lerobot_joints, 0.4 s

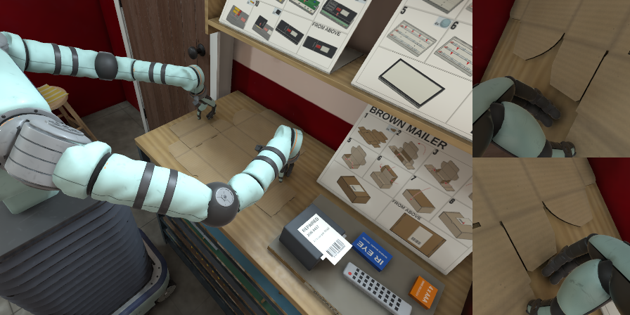R joints 48 54 -35 66 82 -77 18, 586 -410 872, -20 -17 -96, 95 22 -24, 30, tips 13 18 105, 18 60 106, 3 60 106. L joints 70 13 -55 57 66 -90 65, 587 5 871, -20 18 -96, -95 22 24, 29, tips 13 -18 104, 18 -60 106, 4 -60 105. Torso joints 277. Base. Camera 46 -661 1536, 52 45 -72, 71 -70 7
{"right_j1.pos": 48.0, "right_j2.pos": 54.4, "right_j3.pos": -35.5, "right_j4.pos": 66.1, "right_j5.pos": 81.7, "right_j6.pos": -76.6, "right_j7.pos": 18.5, "right_grip.pos": 37, "right_thumb_x.pos": 12.7, "right_thumb_y.pos": 18.0, "right_thumb_z.pos": 104.6, "right_index_x.pos": 17.7, "right_index_y.pos": 60.3, "right_index_z.pos": 105.7, "right_middle_x.pos": 3.5, "right_middle_y.pos": 60.4, "right_middle_z.pos": 105.5, "left_j1.pos": 70.2, "left_j2.pos": 12.7, "left_j3.pos": -55.5, "left_j4.pos": 57.3, "left_j5.pos": 66.0, "left_j6.pos": -90.1, "left_j7.pos": 64.5, "left_grip.pos": 37, "left_thumb_x.pos": 12.7, "left_thumb_y.pos": -18.3, "left_thumb_z.pos": 104.3, "left_index_x.pos": 17.7, "left_index_y.pos": -60.4, "left_index_z.pos": 105.7, "left_middle_x.pos": 3.6, "left_middle_y.pos": -60.3, "left_middle_z.pos": 105.4, "t1.pos": 276.7, "forward.pos": 0.0, "left.pos": 0.0, "turn_left.pos": 0.0}

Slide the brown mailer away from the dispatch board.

{"right_j1.pos": 47.4, "right_j2.pos": 53.0, "right_j3.pos": -35.7, "right_j4.pos": 63.9, "right_j5.pos": 80.4, "right_j6.pos": -74.5, "right_j7.pos": 16.7, "right_grip.pos": 37, "right_thumb_x.pos": 12.3, "right_thumb_y.pos": 17.6, "right_thumb_z.pos": 104.4, "right_index_x.pos": 17.7, "right_index_y.pos": 60.6, "right_index_z.pos": 105.7, "right_middle_x.pos": 3.5, "right_middle_y.pos": 60.0, "right_middle_z.pos": 104.8, "left_j1.pos": 69.4, "left_j2.pos": 11.7, "left_j3.pos": -56.1, "left_j4.pos": 55.0, "left_j5.pos": 64.5, "left_j6.pos": -87.4, "left_j7.pos": 63.0, "left_grip.pos": 37, "left_thumb_x.pos": 12.4, "left_thumb_y.pos": -17.6, "left_thumb_z.pos": 104.5, "left_index_x.pos": 17.7, "left_index_y.pos": -60.6, "left_index_z.pos": 105.7, "left_middle_x.pos": 3.6, "left_middle_y.pos": -59.9, "left_middle_z.pos": 105.2, "t1.pos": 276.5, "forward.pos": 0.0, "left.pos": 0.0, "turn_left.pos": 0.0}
